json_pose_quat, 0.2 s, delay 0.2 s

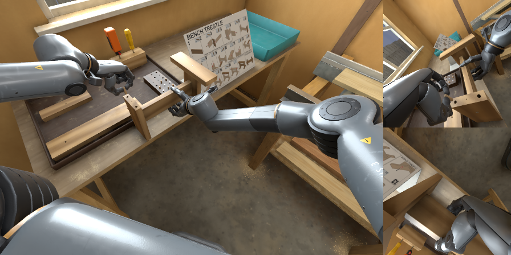R 624 247 947, 54 84 -2, 0 -2 -100, 63, tips 17 8 124, 27 87 125, 6 87 124, -16 88 121. L 498 375 1058, 8 -1 -100, -97 22 -8, 0, tips 17 -36 107, 25 -55 108, 6 -45 63, -13 -42 57. Base. Camera 121 21 1465, 57 17 -80, 29 -96 0
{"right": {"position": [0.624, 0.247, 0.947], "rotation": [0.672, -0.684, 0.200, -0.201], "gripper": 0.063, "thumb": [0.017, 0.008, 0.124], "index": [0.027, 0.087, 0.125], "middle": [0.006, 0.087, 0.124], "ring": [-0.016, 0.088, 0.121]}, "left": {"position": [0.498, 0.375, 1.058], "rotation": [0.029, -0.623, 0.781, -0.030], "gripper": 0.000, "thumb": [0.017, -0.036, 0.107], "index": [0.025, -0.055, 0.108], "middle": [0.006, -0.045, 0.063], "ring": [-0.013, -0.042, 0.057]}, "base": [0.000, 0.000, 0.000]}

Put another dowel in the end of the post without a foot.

{"right": {"position": [0.623, 0.246, 0.945], "rotation": [0.671, -0.685, 0.202, -0.199], "gripper": 0.048, "thumb": [0.021, 0.057, 0.111], "index": [0.028, 0.060, 0.122], "middle": [0.003, 0.070, 0.121], "ring": [-0.020, 0.081, 0.121]}, "left": {"position": [0.498, 0.373, 1.054], "thumb": [0.018, -0.040, 0.105], "index": [0.025, -0.051, 0.106], "ring": [-0.013, -0.041, 0.057]}}
